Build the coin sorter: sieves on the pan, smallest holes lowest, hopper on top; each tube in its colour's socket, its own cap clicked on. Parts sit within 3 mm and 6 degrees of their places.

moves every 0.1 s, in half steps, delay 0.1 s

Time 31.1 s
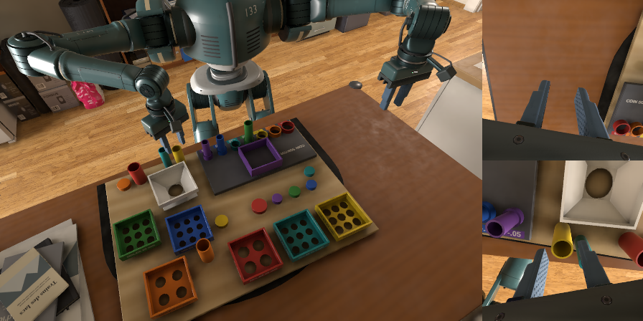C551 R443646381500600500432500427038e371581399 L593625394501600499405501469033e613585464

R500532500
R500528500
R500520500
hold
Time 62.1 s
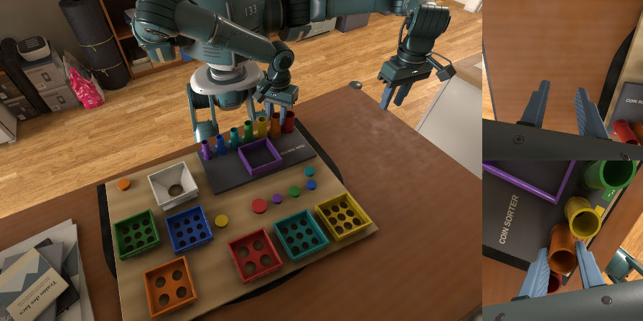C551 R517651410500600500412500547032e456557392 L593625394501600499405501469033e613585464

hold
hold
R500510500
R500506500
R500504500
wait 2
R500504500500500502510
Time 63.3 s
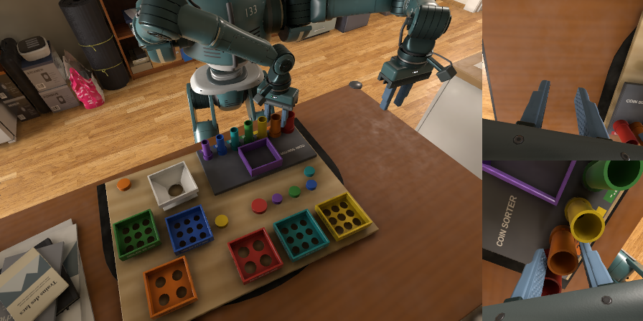C551 R517652410499600500412499547042e456558392 L593625394501600499405501469033e613585464

R500464498
R503442484
R506430465
R511444441
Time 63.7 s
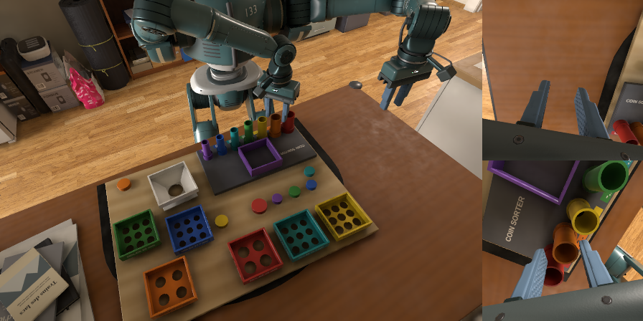C551 R518641407499600500412499547042e452555392 L593625394501600499405501469033e613585464

R514478419e486512487
R517512407e499530482
R517530404e506542479
R517540407e510548479
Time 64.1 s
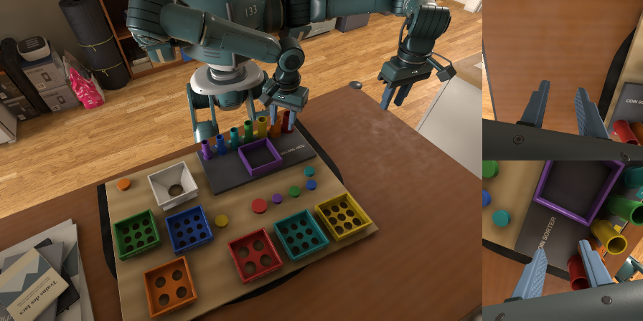C551 R521641389499600501412499547042e451560388 L593625394501600499405501469033e613585464

R515542407e515550482
R517542407
R516544409
R516546409
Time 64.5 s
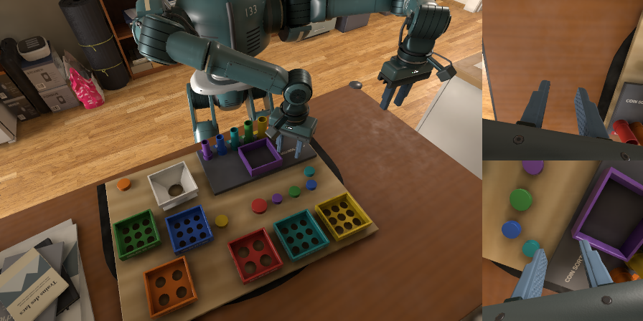C551 R524650370499600501412499547042e455572385 L593625394501600499405501469033e613585464

R515550413
R513550429
R511548451
R507534473
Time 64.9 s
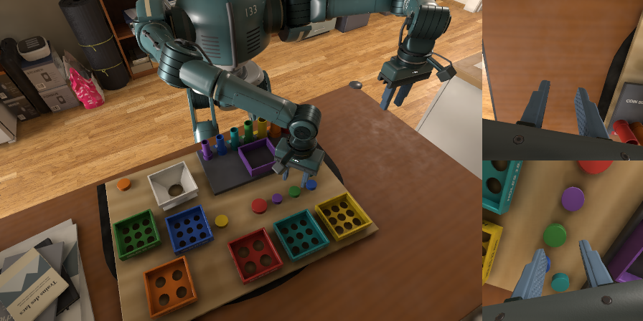C551 R527660355499600501412499547042e462585385 L593625394501600499405501469033e613585464

R502518488
hold
hold
R502498500500500498500
R502502500
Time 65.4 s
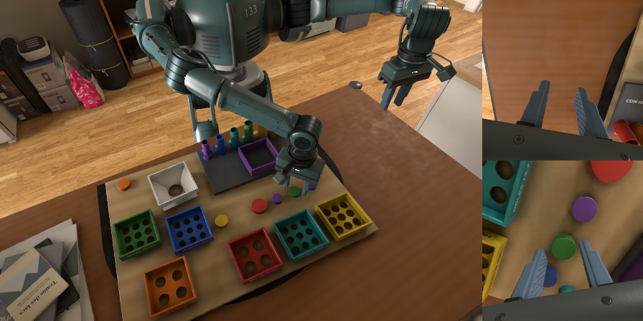C551 R527662354499600500412499547042e462587385 L593625394501600499405501469033e613585464

R500512502
R500518502
R500518500
R500514500
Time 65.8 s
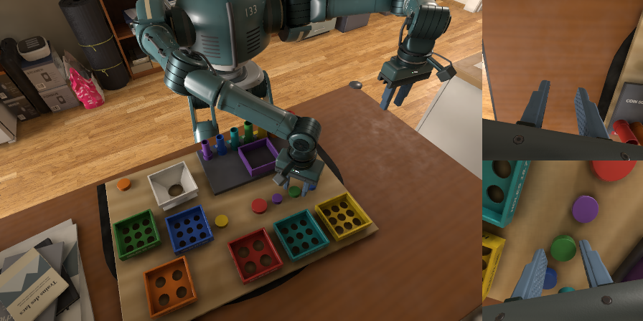C551 R527664354500600501412500547042e462589385 L593625394501600499405501469033e613585464

R500514500
R500512500
hold
hold
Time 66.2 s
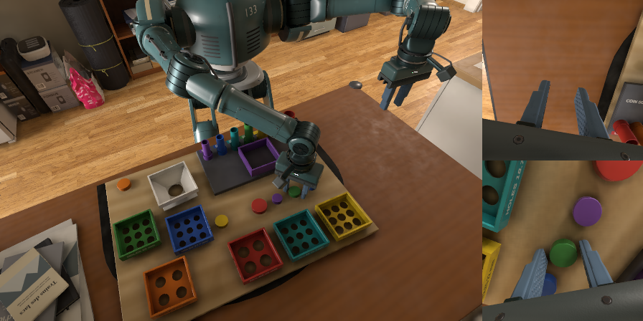C551 R527667354500600501412500547042e463590385 L593625394501600499405501469033e613585464

hold
R500500500500500500460
R500500500500500500460
R500500500500500500462
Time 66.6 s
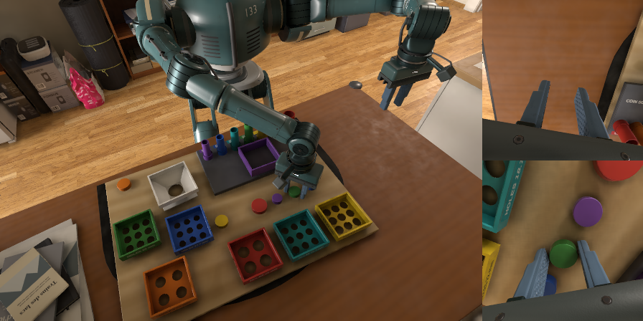C551 R527667354500600501412500547032e463590385 L593625394501600499405501469033e613585464

hold
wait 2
R495488505
R489470514502500498500
R478454531504500499500
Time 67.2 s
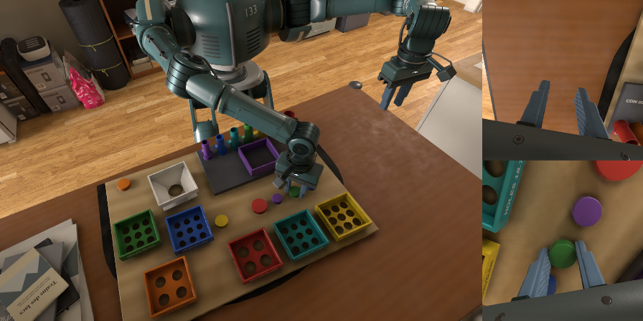C551 R526666355500600501412500547031e461587384 L593625394501600499405501469033e613585464

R462446552507500497500e442432485
R452444567509500496500e429426487
R446446574509500496500
R444450575511500496500
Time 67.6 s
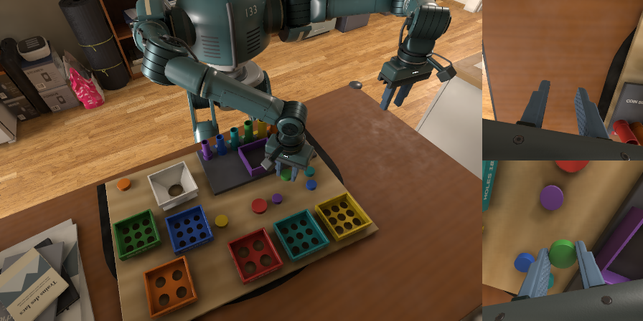C551 R519655365503600505412500547031e447573381 L593625394501600499405501469033e613585464

R444450577511500498500
R446452576511500498500
R445450578509500496500
R444454577511500496500e431458512
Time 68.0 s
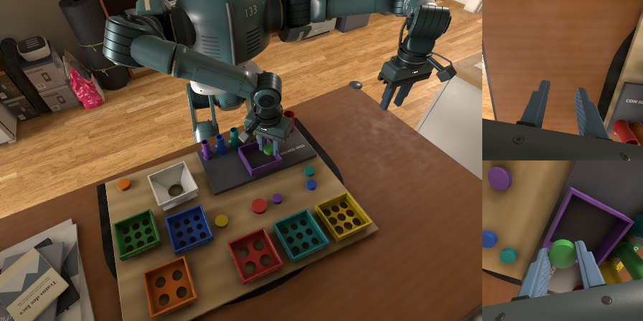C551 R507644381506599511411500547031e432563382 L593625394501600499405501469033e613585464

R444458577511500496500
R451476568509500497500
R462500554507500497500
R476512532
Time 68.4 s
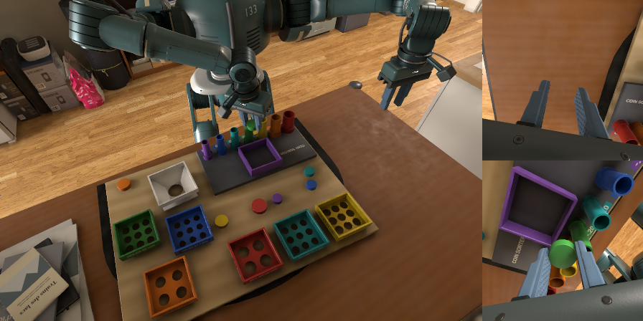C551 R497638396509598516411500547031e421558384 L593625394501600499405501469033e613585464

R490510512
R499504504502500500500
hold
R500500500
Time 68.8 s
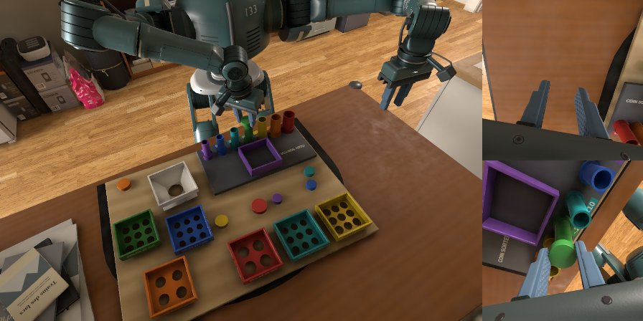C551 R495639399509598518412500547031e420559384 L593625394501600499405501469033e613585464

R502504502
R503510507
R504514509
R505512507
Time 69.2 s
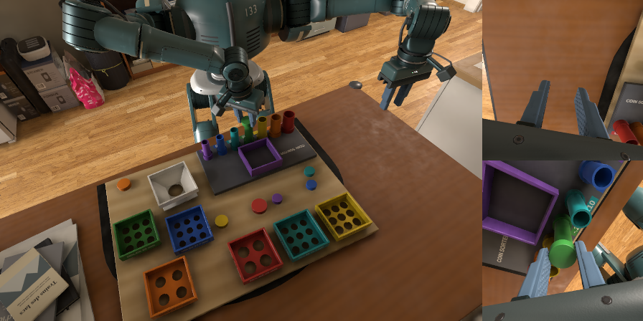C551 R495641400509598518411499547031e421559384 L593625394501600499405501469033e613585464

R505508507
R503504507
R503502507
R501502504498498502500
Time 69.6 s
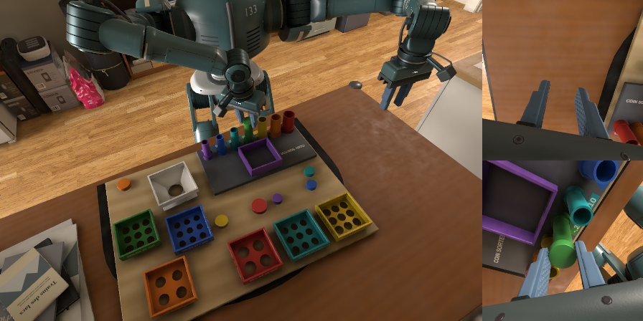C551 R496642401509598518412500547031e422560384 L593625394501600499405501469033e613585464

R502504502491498504500
R500506502484500509500
R500506500480500511500
R498504498480500511500e540464523
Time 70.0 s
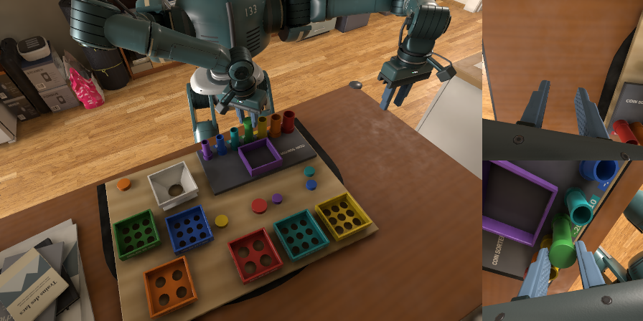C551 R496643401504599510411499546031e428555386 L593625394501600499405501469033e613585464

R499502496484500507500
R498500498491500504500
hold
hold
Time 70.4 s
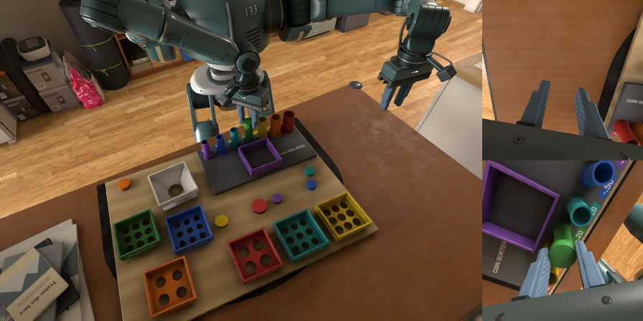C551 R496643401500600501411499546031e432552388 L593625394501600499405501469033e613585464

hold
R500500500500500500510
R500500500500500500506
hold
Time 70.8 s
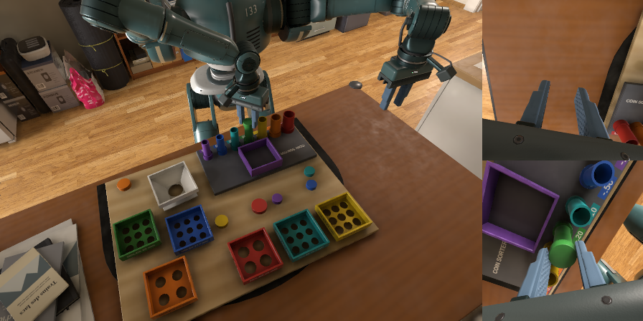C551 R496643401500600501411499546041e432552388 L593625394501600499405501469033e613585464

hold
R500492500
R500478500
R500476498
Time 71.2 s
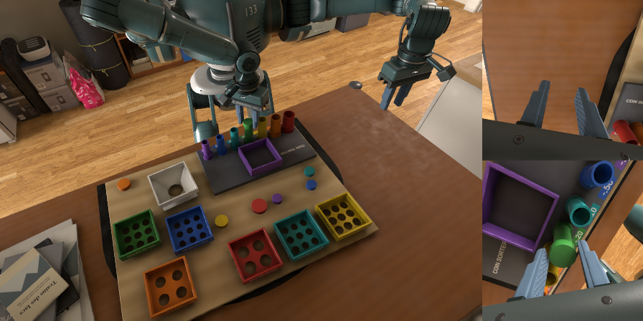C551 R496643401500600501411499546037e431551389 L593625394501600499405501469033e613585464

R500486500
hold
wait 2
R500500500500500500479
hold
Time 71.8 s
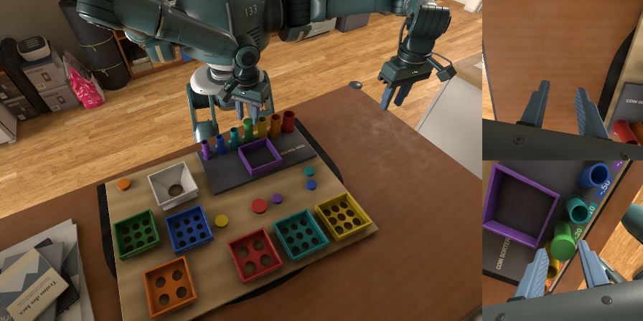C551 R496640401500600501411499546037e430550389 L593625394501600499405501469033e613585464

hold
hold
hold
hold
hold
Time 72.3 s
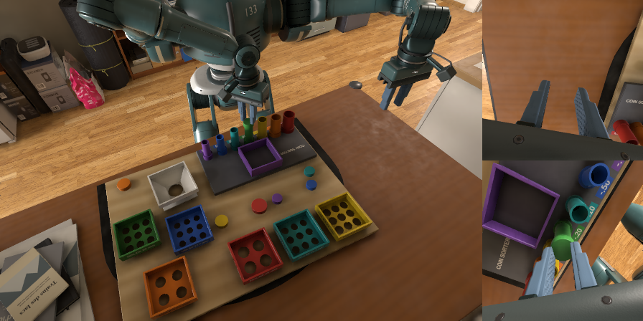C551 R496640401500600501411499546016e430550389 L593625394501600499405501469033e613585464

hold
R500504500
R500512500
R500522500
R500528500
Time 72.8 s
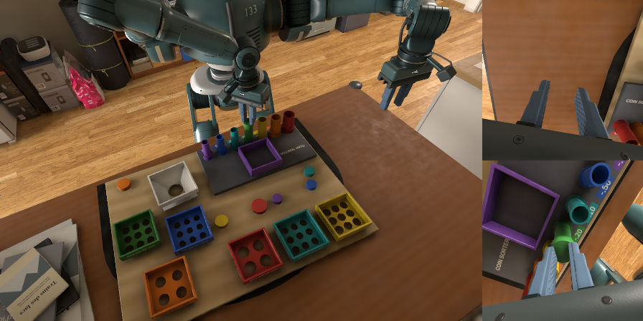C551 R496641401500600501411499546016e431551389 L593625394501600499405501469033e613585464

R500536502
R500538502
R498540502
hold
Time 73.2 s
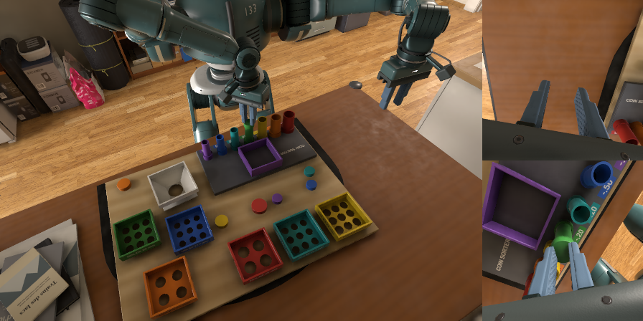C551 R496641401500600500411500546016e431551389 L593625394501600499405501469033e613585464

R498528502
R498508502
R498498500
R500498500
hold
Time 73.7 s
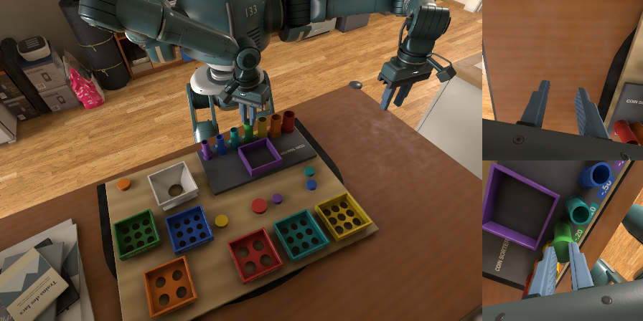C551 R496641401499600501411499546016e431551389 L593625394501600499405501469033e613585464

hold
R500498500
hold
hold
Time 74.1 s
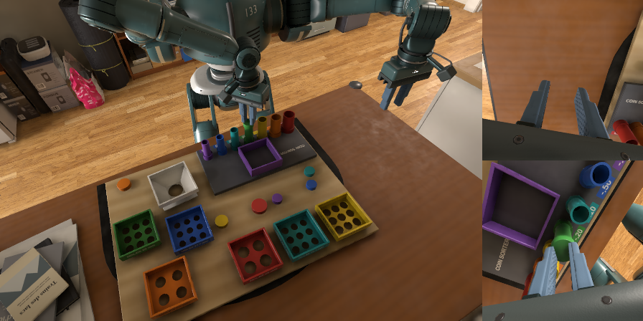C551 R496641401500600501411499546016e430551389 L593625394501600499405501469033e613585464

hold
hold
R504484487500500500520
R510472469
R520484443
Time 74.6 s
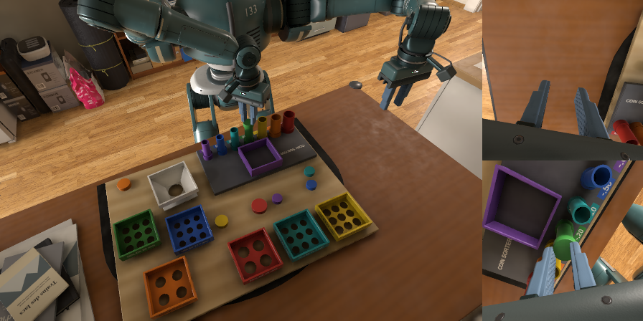C551 R497638398500600501411499546029e429551389 L593625394501600499405501469033e613585464

R528512422e517526485
R532534412
R530542410
R530546412
